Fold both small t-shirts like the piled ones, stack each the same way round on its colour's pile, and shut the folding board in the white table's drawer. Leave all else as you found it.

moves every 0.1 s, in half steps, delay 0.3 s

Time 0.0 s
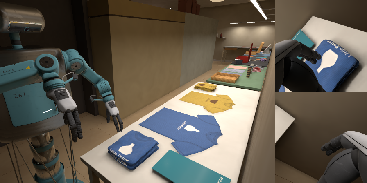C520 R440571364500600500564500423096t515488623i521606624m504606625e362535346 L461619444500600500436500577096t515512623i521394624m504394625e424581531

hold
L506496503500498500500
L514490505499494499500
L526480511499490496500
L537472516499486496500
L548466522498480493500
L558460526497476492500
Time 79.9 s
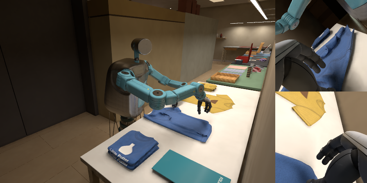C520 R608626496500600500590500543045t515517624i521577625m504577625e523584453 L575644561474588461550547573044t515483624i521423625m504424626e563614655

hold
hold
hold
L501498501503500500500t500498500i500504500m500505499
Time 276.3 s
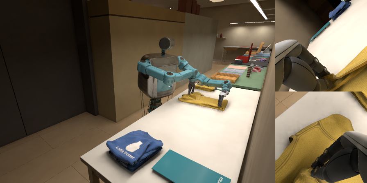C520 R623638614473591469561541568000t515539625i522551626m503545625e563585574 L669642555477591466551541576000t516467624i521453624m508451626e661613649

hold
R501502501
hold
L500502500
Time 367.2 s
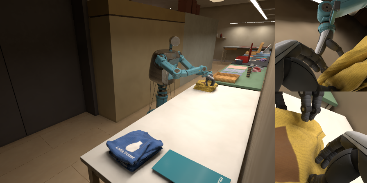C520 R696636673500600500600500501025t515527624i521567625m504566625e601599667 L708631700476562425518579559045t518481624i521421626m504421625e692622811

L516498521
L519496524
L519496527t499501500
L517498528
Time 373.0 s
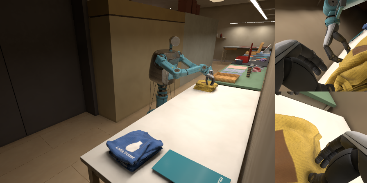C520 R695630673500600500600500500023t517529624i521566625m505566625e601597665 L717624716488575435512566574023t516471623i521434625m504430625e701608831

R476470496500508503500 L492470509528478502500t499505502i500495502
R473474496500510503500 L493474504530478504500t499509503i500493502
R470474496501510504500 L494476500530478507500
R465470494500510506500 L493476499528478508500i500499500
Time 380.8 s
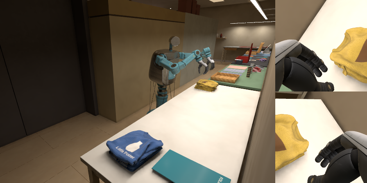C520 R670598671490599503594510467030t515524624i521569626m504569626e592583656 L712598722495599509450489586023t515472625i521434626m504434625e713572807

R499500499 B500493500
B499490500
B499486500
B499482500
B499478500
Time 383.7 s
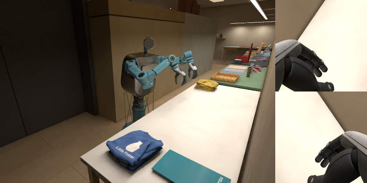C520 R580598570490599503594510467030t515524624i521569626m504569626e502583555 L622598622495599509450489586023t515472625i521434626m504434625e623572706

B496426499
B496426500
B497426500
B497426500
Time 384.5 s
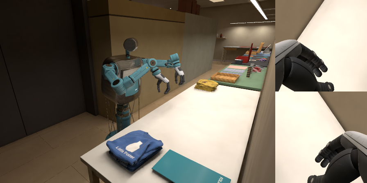C520 R536598521490599503594510467030t515524624i521569626m504569626e458583506 L578598572495599509450489586023t515472625i521434626m504434625e578572657

B497431500
B497432500
B497433500
B497434500
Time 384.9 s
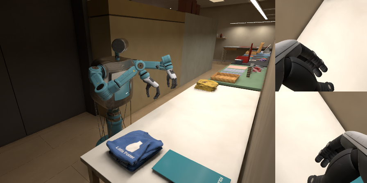C520 R514598497490599503594510467030t515524624i521569626m504569626e436583482 L556598548495599509450489586023t515472625i521434626m504434625e557572633

B497436500
B498438500
B498441500
B498443501
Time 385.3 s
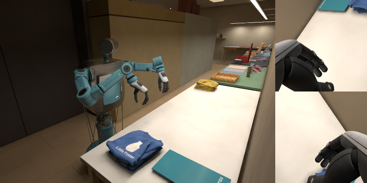C520 R495598475490599503594510467030t515524624i521569626m504569626e417583460 L537598526495599509450489586023t515472625i521434626m504434625e537572611

B497445501
B497448500
B498451499
B498453500
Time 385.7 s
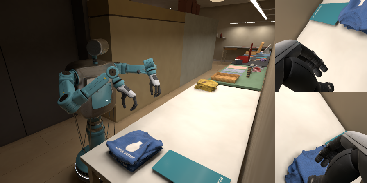C520 R478598456490599503594510468030t515524624i521569626m504569626e400583441 L520598507495599509449489586023t515472625i521434626m504434625e520572592

B498456500
B498459500
B499462500
B499465500
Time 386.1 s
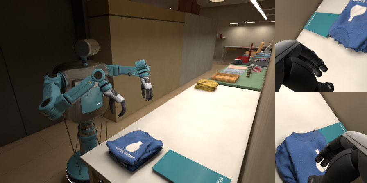C520 R463598440490599503594510467030t515524624i521569626m504569626e385583425 L505598491495599509449489586023t515472625i521434626m504434625e506572576

B499468500
B498472500
B499475500
B499479500
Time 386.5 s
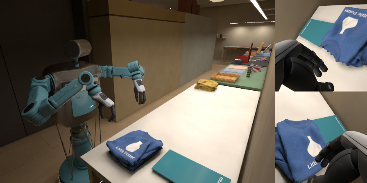C520 R452598427490599503594510467030t515524624i521569626m504569626e375583413 L494598478495599509449489586023t515472625i521434626m504434625e495572564

B499482500
B499486500
B500489500
B500493500
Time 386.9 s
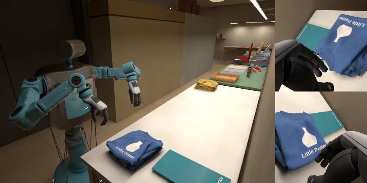C520 R446598421490599503594510467030t515524624i521569626m504569626e368583406 L488598472495599509449489586023t515472625i521434626m504434625e489572557

B500496500
hold
hold
hold
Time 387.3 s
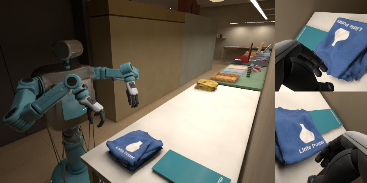C520 R444598418490599503594510467030t515524624i521569626m504569626e366583403 L486598469495599509449489586023t515472625i521434626m504434625e486572554

hold
Rt500501500
R503502503t500498500i500502500m500502500 L501504504496504499500t500503500i500497500m500497501
R509506506 L503508508491508497500
R514508511499502499500 L504514513487512496500m500497500
R519510512 L506520514484516496500
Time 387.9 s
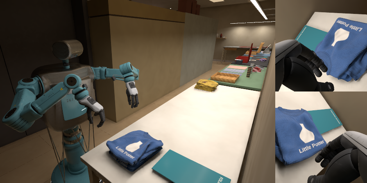C520 R444598418490599503594510467030t515525624i521569626m504569626e366583403 L486598469495599509450490586024t515473625i521434626m504434625e487573555

R521514515500502497500 L509526517480520495500
R524516518 L510528521476524493500
R526518519500502497500 L509530522474524495500
R527518518 L509530522474524495500
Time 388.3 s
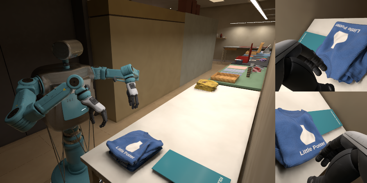C520 R447600420491600503594509466034t515523624i521571626m504571626e369584405 L487602472498600499459500591029t515475625i521431626m504431625e487578565

R526518517499502499500 L510530521474524492500
R526516519497502497500 L510532521474524492500
R526516519499502496500 L509530520474526495500
R526516519 L507530518474526495500
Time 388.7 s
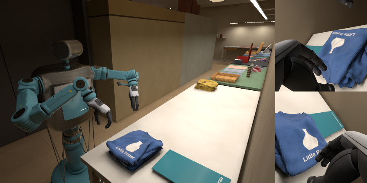C520 R453604424493600503593508465034t515523624i521571626m504571626e373586407 L489608475501598480476520595029t515475625i521431626m504430625e484584580

R527518518500502497500 L507532513474524495500
R529518519 L509534508474524498500
R529520519499502496500 L506536503475524500500
R529520522499504496500 L504540499475526503500
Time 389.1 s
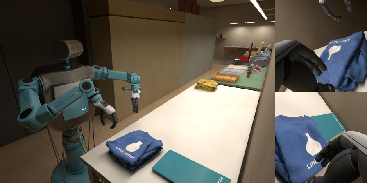C520 R459607428495600502593506464034t515523624i521571626m504571626e377588411 L491614479500592462495538592030t515475625i521431626m504430625e480588591

R529520522 L501540493475526506500
R530520521499504499500 L501538490475526506500
R530520521499504496500 L500536489475526503500
R527518521 L500536489475526503500
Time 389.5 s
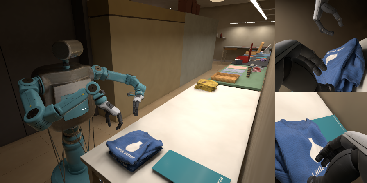C520 R465612433497600501592503462034t515523624i521571626m504571626e382590415 L492622479490584446510555583030t515475625i521431626m504430625e476599590

R523518517499502496500 L500532492473526505500
R521516515497502497500 L498532490476524505500
R523522517499502499500 L494538483484514502500e493524452
R524526518 L491542475
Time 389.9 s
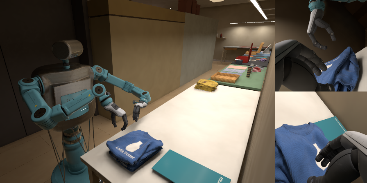C520 R471616437499600501592501460034t515523624i521571626m504571626e386591419 L491629476476571434522570568030t515475625i521431626m504430625e472612580

R519524515 L490538476
R512520511 L490530479
R507514507 L493520485500500500500
R506508503 L496512490
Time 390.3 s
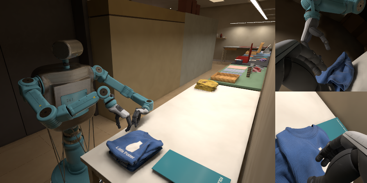C520 R476621441500600500591500459034t515523624i521571626m504571626e389593423 L489638471468564430527577558030t515475625i521431626m504430625e470617572

L499506496
R501500501
hold
hold
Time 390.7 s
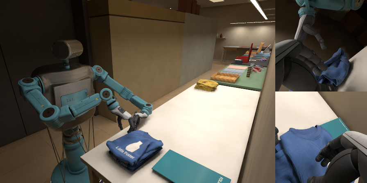C520 R478623442500600500591500459034t515523624i521571626m504571626e390593424 L488641469468564430527577558030t515475625i521431626m504430625e469618569

hold
hold
hold
L501500501
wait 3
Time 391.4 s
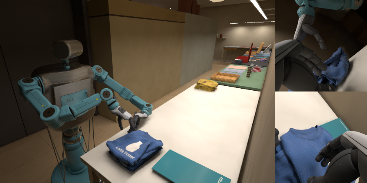C520 R478623442500600500591500459034t515523624i521571626m504571626e390593424 L488641469468564430527577558030t515475625i521431626m504430625e469618569

L499500499
L497500494500502500500
L496502490500504500500
L497502489500506500500
L496504487500506500500
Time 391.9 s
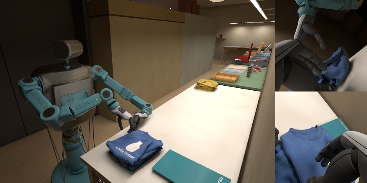C520 R478623442500600500591500459034t515523624i521571626m504571626e390593424 L488641469468564430527577558030t515475625i521431626m504430625e469618569

L493504485500506500500
L493504485500506500500
L493502485500508500500
L493502485
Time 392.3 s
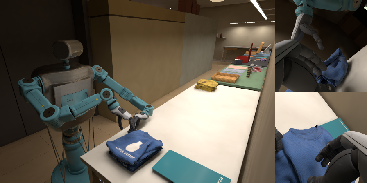C520 R478623442500600500591500459034t515523624i521571626m504571626e390593424 L487642466465564432529577557030t515475625i521431626m504430625e470618564

L491502483500504500500
L490502485500504500500
L490500485
L488500486500502500500
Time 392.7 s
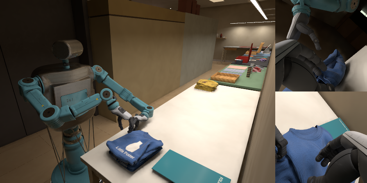C520 R478623442500600500591500459034t515523624i521571626m504571626e390593424 L485642463462564433532577555029t515475625i521431626m504431625e470618559

L488500486500502500500
L491500489
L493500490500502500500
L494500492
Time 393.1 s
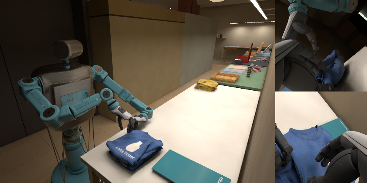C520 R478623442500600500591500459034t515523624i521571626m504571626e390593424 L483642460461564434533577555029t515475625i521431626m504431625e469618557

L496500493
hold
hold
hold
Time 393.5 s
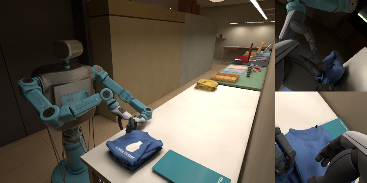C520 R478623442500600500591500459034t515523624i521571626m504571626e390593424 L481642458460564434533577555030t515475625i521431626m504431625e469618555

L497502500t500494500i500506500m500505500
hold
L497502500t500494500i500506500
L497502500t500495500i500506500m500505500
L497504500t500495500i500506500m500505500
L499504499t500495500i500506500m500505500
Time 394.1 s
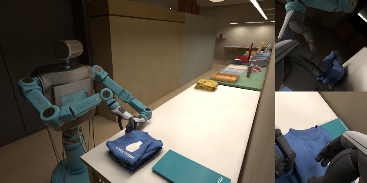C520 R478623442500600500591500459034t515523624i521571626m504571626e390593424 L481643458460564434533577555020t515471625i521436626m504434625e469618555

L497504497t500495500i500507500m500505500
Lt500495500i500507500m500505500
L497504500t500495500i500507500m500505500
L497506500t499494499i500507498m500506499
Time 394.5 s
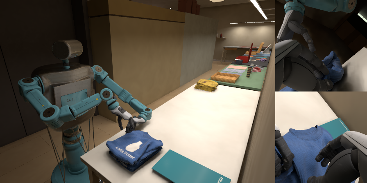C520 R478623442500600500591500459034t515523624i521571626m504571626e390593424 L480643458460564434533577554010t516465625i521443626m504439625e469618555

Lt500494499i500506498m500506499
L499502499t500493500m500506500
Lm500505500
Lt501492499m500505500
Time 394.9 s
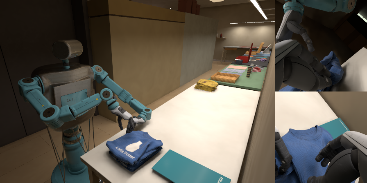C520 R478623442500600500591500459034t515523624i521571626m504571626e390593424 L480644458460564434533577554000t515461625i521451625m504444625e468619556

Lm500506499
Lt502480494i499509496m500505497
Lt504468488i498516493m500508495
Lt506460481i497522489m501511493
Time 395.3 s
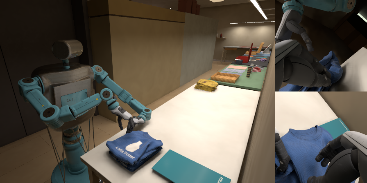C520 R478623442500600500591500459034t515523624i521571626m504571626e390593424 L480644457460564434533577554000t514461626i521452625m504449626e468619556

Lt506461481
Li497520489
hold
L499500499
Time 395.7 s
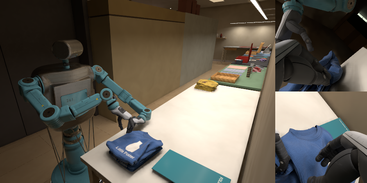C520 R478623442500600500591500459034t515523624i521571626m504571626e390593424 L480644458460564434533577555000t513457625i521454624m506448626e468619556

hold
hold
hold
hold
hold
